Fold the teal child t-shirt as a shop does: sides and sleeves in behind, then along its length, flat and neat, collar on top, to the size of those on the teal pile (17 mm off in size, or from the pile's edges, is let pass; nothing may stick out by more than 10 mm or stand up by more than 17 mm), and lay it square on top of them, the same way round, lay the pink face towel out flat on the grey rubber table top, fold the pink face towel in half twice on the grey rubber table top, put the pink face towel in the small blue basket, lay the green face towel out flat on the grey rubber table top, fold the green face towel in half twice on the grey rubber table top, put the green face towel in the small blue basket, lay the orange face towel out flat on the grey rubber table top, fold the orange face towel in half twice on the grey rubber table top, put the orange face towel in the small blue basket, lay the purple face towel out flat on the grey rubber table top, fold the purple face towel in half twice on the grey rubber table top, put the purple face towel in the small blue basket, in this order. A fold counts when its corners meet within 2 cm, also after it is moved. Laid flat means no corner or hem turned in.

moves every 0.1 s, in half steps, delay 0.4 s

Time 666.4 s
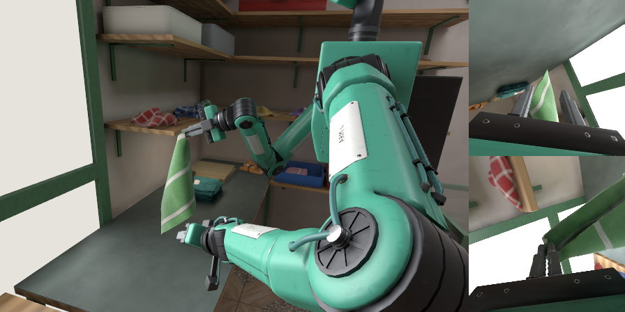C517 R466545461411538527533592479005e548582512 L477606408445547569419450470046e537536294

hold
hold
hold
hold
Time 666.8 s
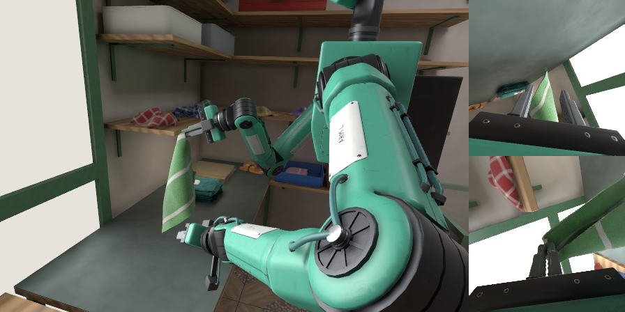C517 R466545461411538527533592479005e548582512 L477606408445547569419450470046e537536294

hold
hold
hold
hold
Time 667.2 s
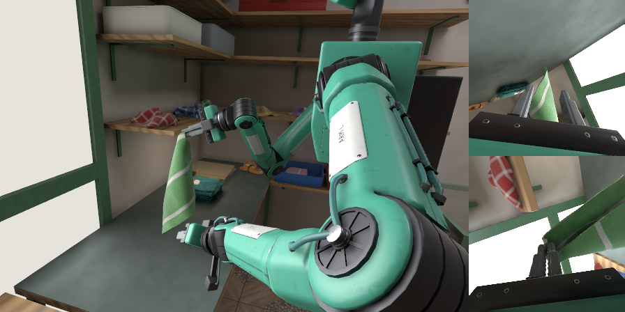C517 R466545461411538527533592479005e548582512 L477606408445547569419450470046e537536294

hold
hold
hold
hold
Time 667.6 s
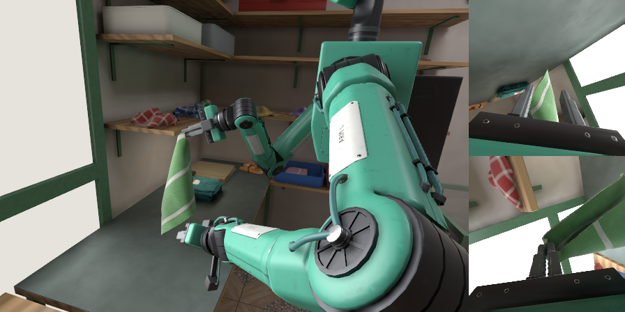C517 R466545461411538527533592479005e548582512 L477606408445547569419450470046e537536294

hold
hold
hold
hold
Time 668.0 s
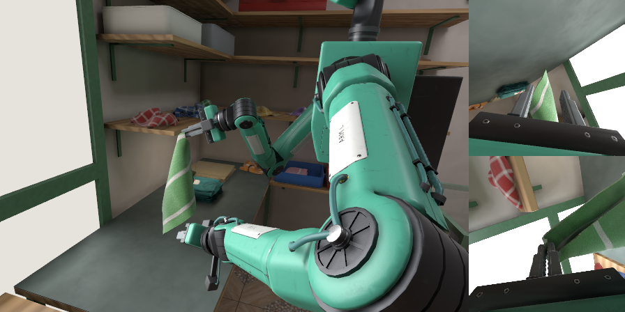C517 R466545461411538527533592479005e548582512 L477606408445547569419450470046e537536294

hold
hold
hold
hold
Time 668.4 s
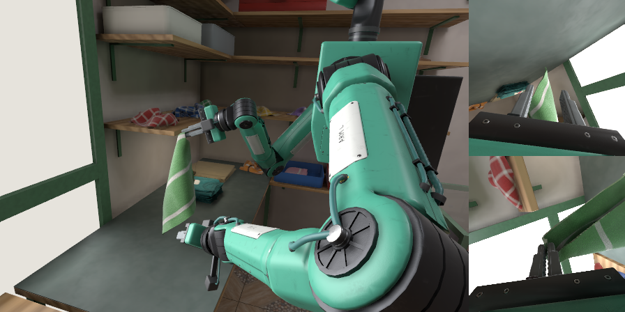C517 R466545461411538527533592479005e548582512 L477606408445547569419450470046e537536294

hold
R504498502494502502500
R504498502488504504500
R503498500485506507500
R503498500481508508500
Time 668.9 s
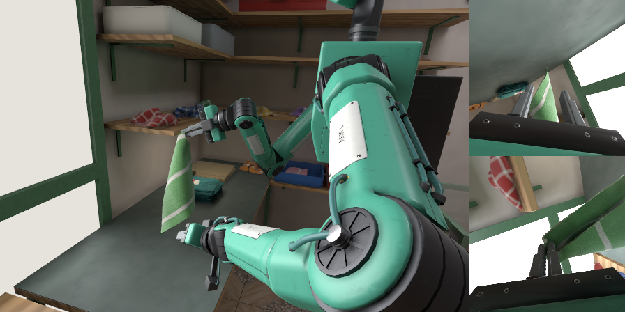C517 R466545461411538527533592479005e548582512 L477606408445547569419450470046e537536294

R502498503479508509500
R502498503479508509500
R504498502479508509500
R504496502477508510500
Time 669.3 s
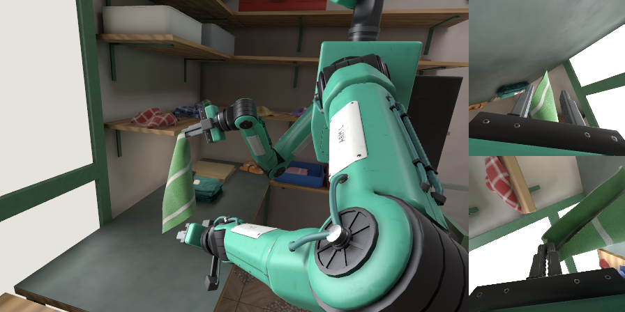C517 R466545461411537526530591472005e550583510 L477606408445547569419450470046e537536294

R504498502477510510500
R504498502479510509500
R504498502479508509500
R504498502479508509500
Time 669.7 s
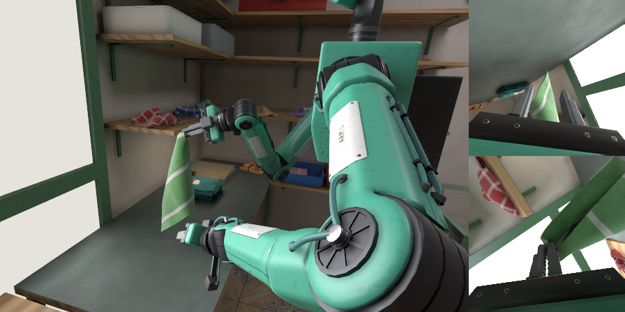C517 R466545461410536526521586454005e553585507 L477606408445547569419450470046e537536294

R504498502479508509500
R504498502478508507500
R504498502478508507500
R504498502479508509500e502500499
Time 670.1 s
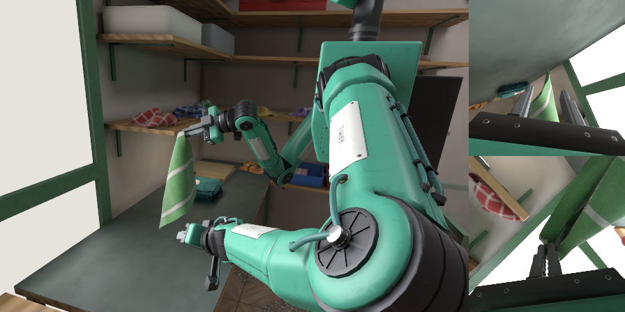C517 R466545461410535526512578439005e557588503 L477606408445547569419450470046e537536294

R502498503477508510500e491496515
R502496503477508510500
R504498502479508509500
R506498501478508507500e507502487 L503498500
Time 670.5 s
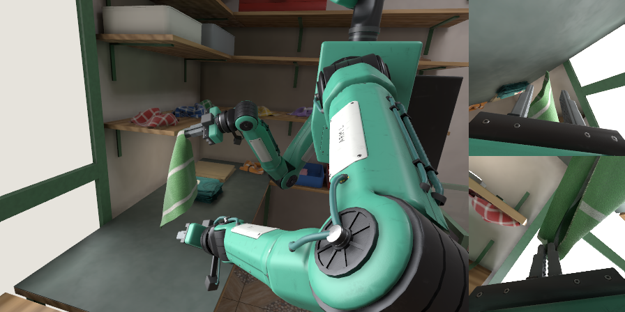C517 R466545461410534526504568426005e560590499 L477606408445547569419450470046e537536294

R504498502478510507500e497498502
R502498503479510509500e491494512
R502498503479508509500
R502498503479508509500
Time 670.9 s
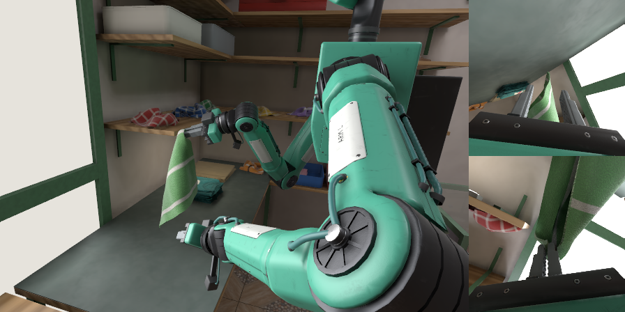C517 R466545462409532526495555416005e561590500 L477606408445547569419450470046e537536294

R504498502483506508500
R506498501488504504500
R504498502
hold
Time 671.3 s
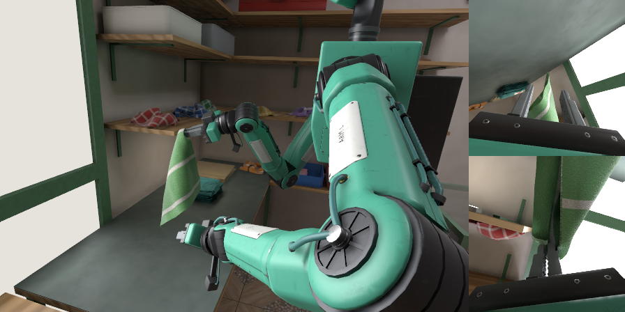C517 R466545462409532527487540409005e561590500 L477607408445547569419450470046e537536294

hold
hold
hold
hold
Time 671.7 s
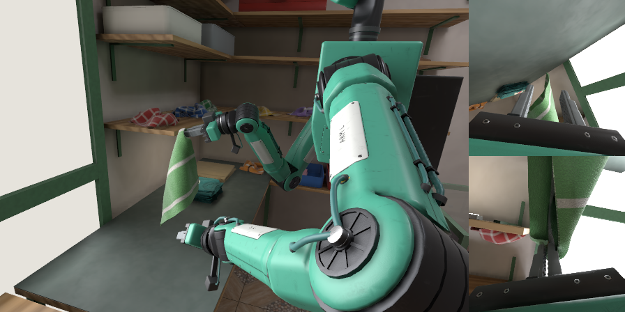C517 R466545462409531527484533407005e563591498 L477607408445547569419450470046e537536294

hold
hold
hold
hold
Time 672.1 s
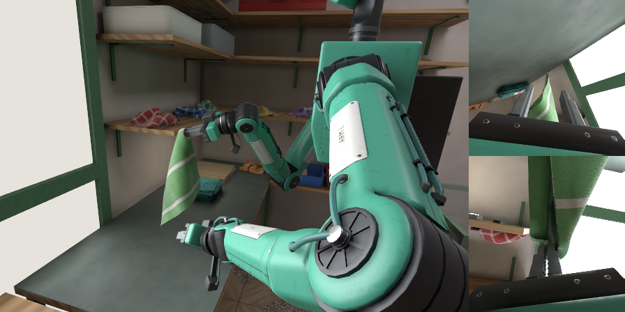C517 R466545462409531527484533407005e563591498 L477607408445547569419450470046e537536294

hold
hold
hold
hold
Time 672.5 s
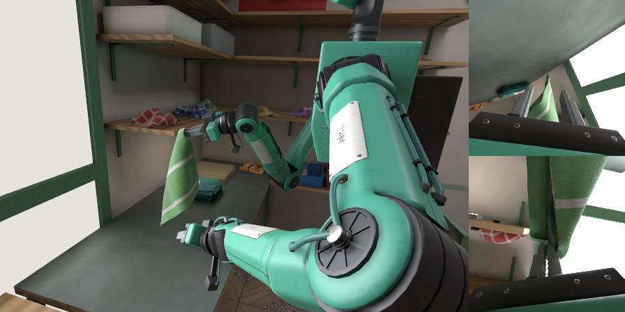C517 R466545462409531527484533407005e563591498 L477607408445547569419450470046e537536294

hold
hold
hold
hold
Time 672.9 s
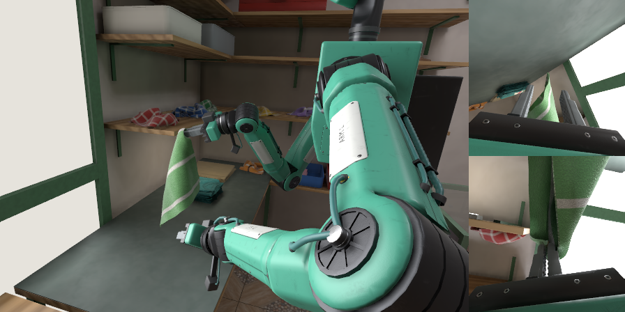C517 R466545462409531527484533407005e563591498 L477607408445547569419450470046e537536294

hold
hold
hold
hold
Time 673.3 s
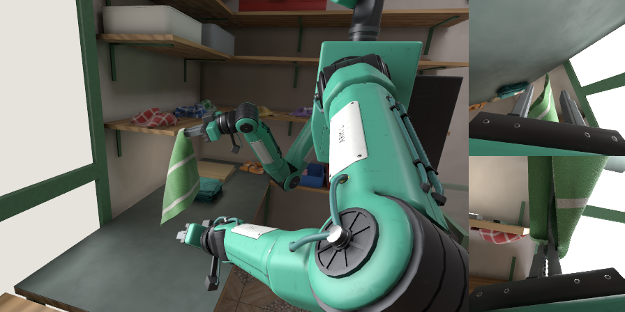C517 R466545462409531527484533407005e563591498 L477607408445547569419450470046e537536294

hold
hold
hold
hold
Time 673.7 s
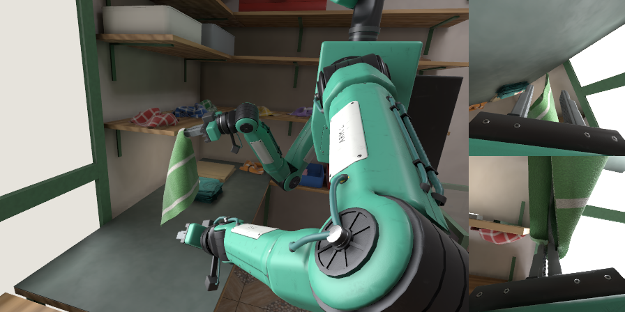C517 R466545462409531527484533407005e563591498 L477607408445547569419450470046e537536294

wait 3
R503498500507498499500
R503498500515494496500e485492517
R503498500522492493500
R503498500528490491500
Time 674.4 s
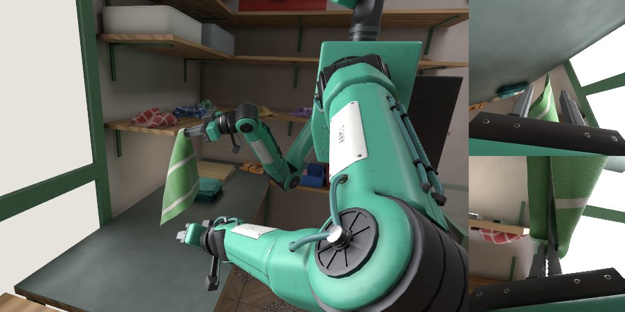C517 R466545462409531527484533407005e563591498 L477607408445547569419450470046e537536294

R503496500533488490500
R503498500531488488500
R503498500531488488500
R503498500533488490500
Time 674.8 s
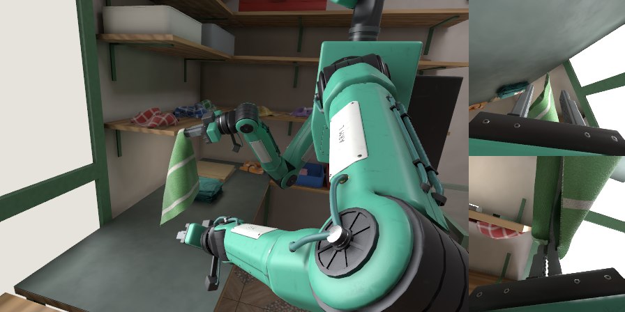C517 R466545462409531527489545412005e560590501 L477607408445547569419450470046e537536294

R503498500533488490500
R503498500533488490500e474480528
R503498500533488490500
R501496502531488488500
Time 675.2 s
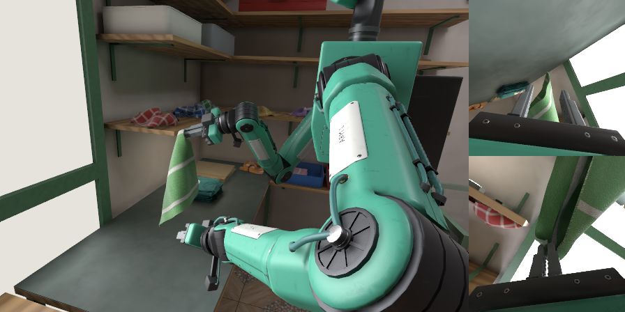C517 R466545462409532526502566425005e556587506 L477607408445547569419450470046e537536294

R503498500531488488500
R503498500533488490500
R503498500533488490500
R503496500531488488500
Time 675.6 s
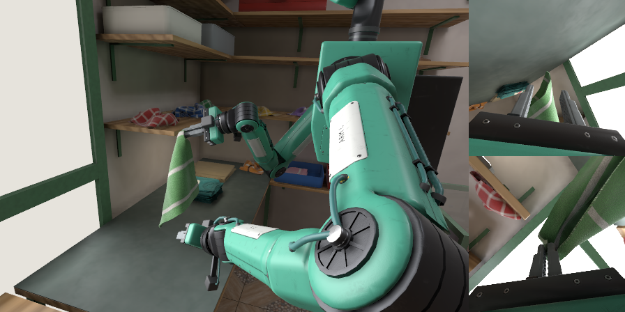C517 R466545461409532526512581442005e551583512 L477607408445547569419450470046e537536294

R503496500531488488500
R503498500531488491500
R503498500531488491500
R503498500533488490500
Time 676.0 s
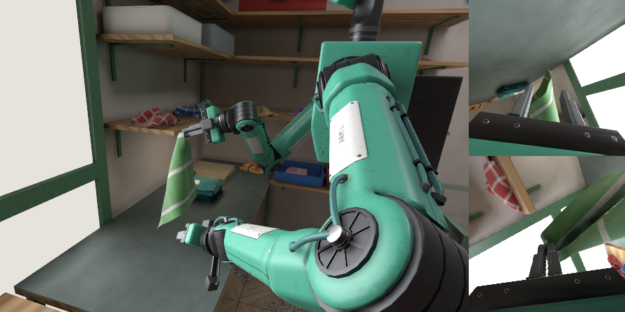C517 R466545461410534526525591468005e547579517 L477607408445547569419450470046e537536294

R503496500533486490500e477472526
R503496500531486491500
R503498500531486491500
R503498500531486491500
